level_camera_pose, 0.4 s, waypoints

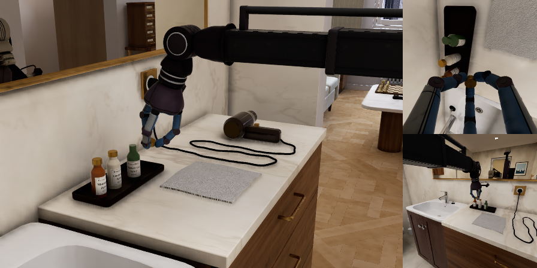R -116 334 1009, -33 93 15, 61 34 -72, 18, tips 0 -15 146, 15 9 145, -16 10 146. Camera 476, 0 30 95, 100 0 0
R471584502467593515561534428018t500500500i500500500m500500500

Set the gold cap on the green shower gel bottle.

R458588525498600502559503420002t500508496i490496495m512492494
